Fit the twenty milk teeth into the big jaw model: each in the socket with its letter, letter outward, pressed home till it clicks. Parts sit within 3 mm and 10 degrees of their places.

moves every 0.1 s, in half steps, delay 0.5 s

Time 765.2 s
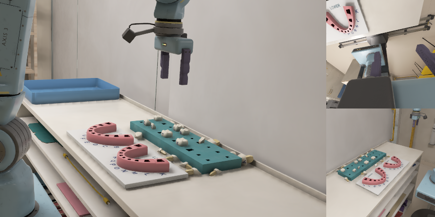C514 R500543491500600501548501412072e419484484

hold
B500504500
B500513500
B500527500
B500540500
B500550501
B500557501
B500559500
B500559500
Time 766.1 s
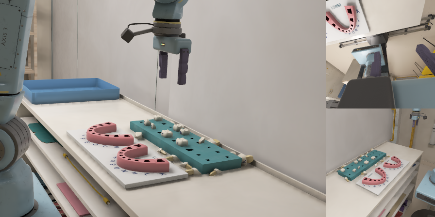C514 R497543496499600501548501412072e416484489

B500556500
B500550501
B500540501
B500530500
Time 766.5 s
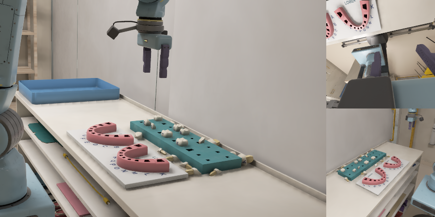C514 R486543517500600500548501412072e405484510

B500516500
hold
hold
hold
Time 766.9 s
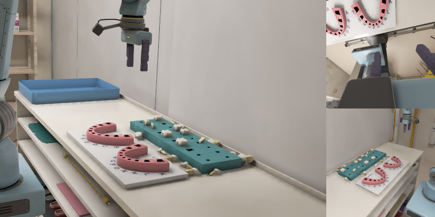C514 R476543535500600500548501412072e397484525

hold
hold
R517496515500500500460
R539494533499500498460
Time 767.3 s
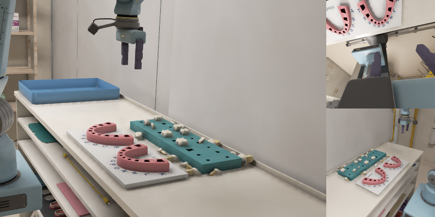C514 R473543540500600500548501412072e393484533

R564496556499500498460
R581498571499500498468
R593502580498502497500
R597502584498502497500
R594502584498500497500
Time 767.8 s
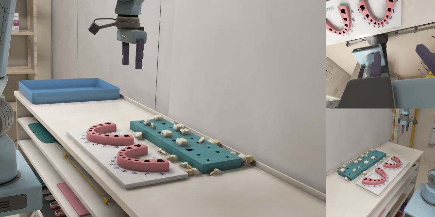C514 R476542542500600500548500412063e397485533

R594504584
R591512581499502498500
R586522575498502497500
R580536567
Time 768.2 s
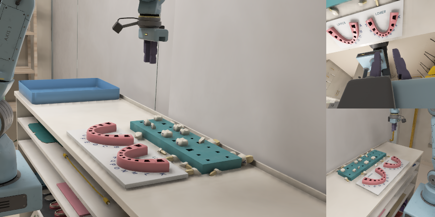C514 R493542557501600498548498412025e417490538

R572550560499500496500
R562562550
R550568545499500498500
R539572533
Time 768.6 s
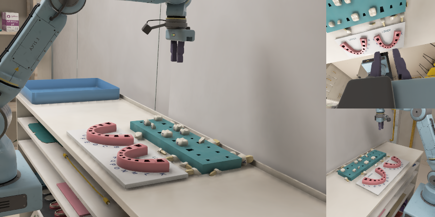C514 R513544575502600497547496412025e439504549

R533574525
R525574519
R521574517500500497500
R514570512
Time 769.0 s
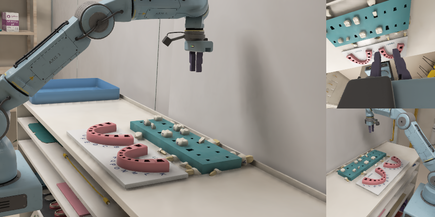C514 R527555587504600496547494412025e453520558

R510568510
R508566507
R507564505
R504560502
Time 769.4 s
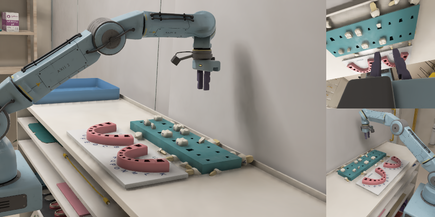C514 R534571593504600495547494412025e458527561

R503560500
R503558500
R503556500e513516495
R500544500e511512494
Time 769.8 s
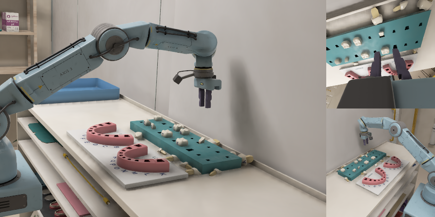C514 R536586595505600495547493412025e460531562

R499532498e506508498
R498516501e503504500
hold
hold
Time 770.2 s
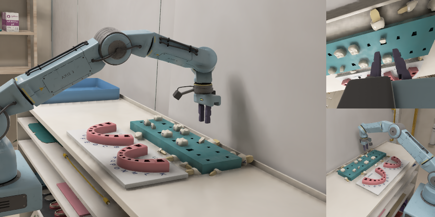C514 R537597595505600495547493412025e462533562

R500500500
hold
hold
R498514501498500501500
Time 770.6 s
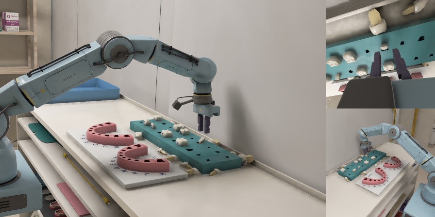C514 R537605595505600495547493412025e463535561

R498528501497502500500
R500532500
R502526499500500500500
R502520496
R502516499
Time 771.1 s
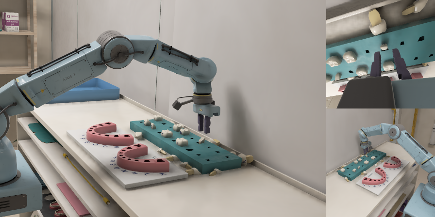C514 R537605595505600495547493412025e463535561

R500508500
hold
hold
hold
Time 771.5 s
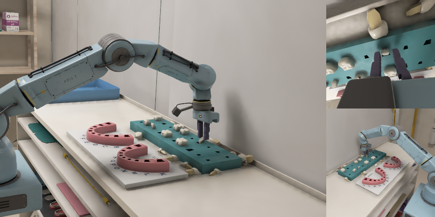C514 R537611595505600494546492412025e465537562

hold
R500500500500500500475
hold
hold
hold
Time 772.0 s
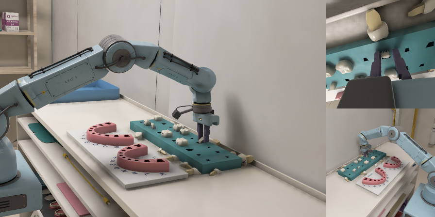C514 R537613595505600494546492412025e465538561

hold
hold
R500496500
R500478500
R499458498
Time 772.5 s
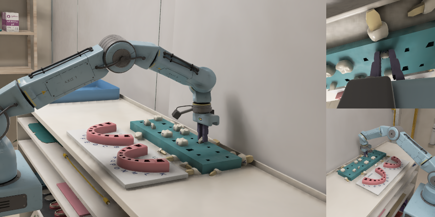C514 R537613595505600494546492412017e465538561

R496442495500506500500
R487438487500516500500
R467452465498542501500
R445470439497570500500
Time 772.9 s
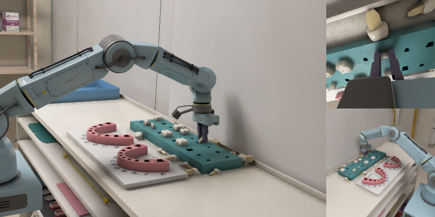C514 R537612595505600494546492412016e465538561

R431488425496588498500
R423496418496596498500
R419500413495602497500
R417500410492604496500
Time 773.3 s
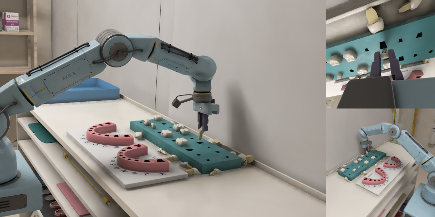C514 R535600593505600494538492408016e460529560

R415500411491606495500e443448486
R415500411489606493500e445454488
R416500409487606490500e445458492
R418500412487602490500
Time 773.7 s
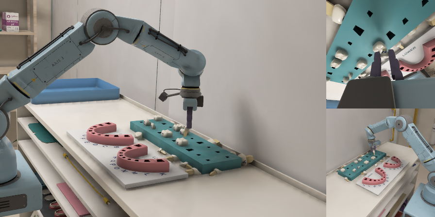C514 R522597579501599490482490402016e451517556

R423500418487598490500
R430500423484590490500
R441502437485572491500
R453506450489558493500
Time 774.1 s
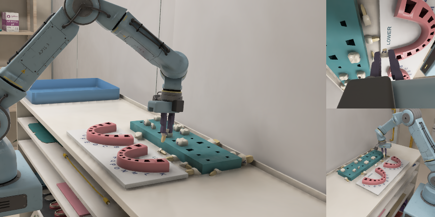C514 R502597557495599484413488453016e435502553

R470512468493538495500
R484516482495520497500
R494512492499510498500
R499504498
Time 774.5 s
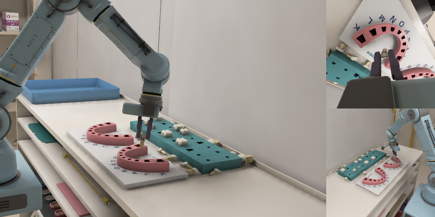C514 R486597540490597478402494521016e427497552

R500500500500500500500
hold
hold
hold
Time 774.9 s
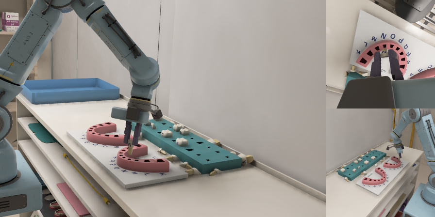C514 R480600533488596477411499545016e426497553

hold
R499504496501498494500
R498510494501498492500
R496514495501500492500
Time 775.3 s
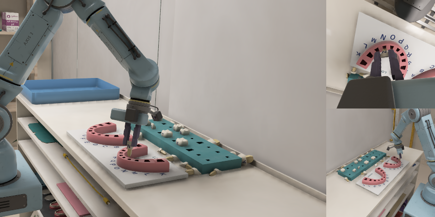C514 R480600533487597477411499546016e426497553

R499516498
R500516500
R500518500
R500520500
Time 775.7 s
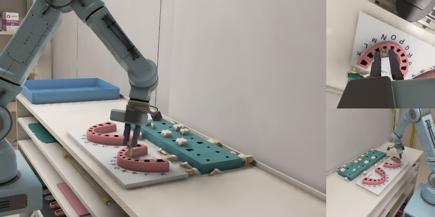C514 R480601533491597477411502545016e425496552

R500520500
R500520500
R500518500
R499516498
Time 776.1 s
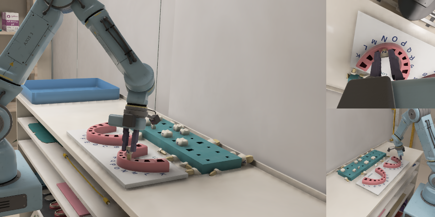C514 R480604532493597477411504545016e426497553

R500518497
R500520497
hold
R499512498
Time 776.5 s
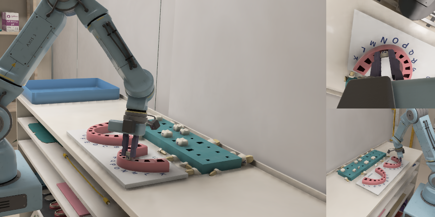C514 R480608533492597477411504545016e429499554

R500504500
R500500500
R502494499
hold
hold
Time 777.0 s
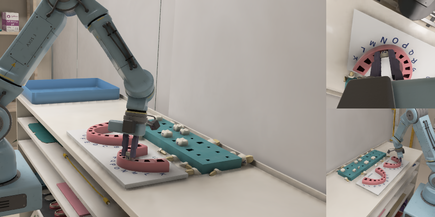C514 R480608533492597478411503545016e430499554

R500494500500500500536
hold
hold
hold
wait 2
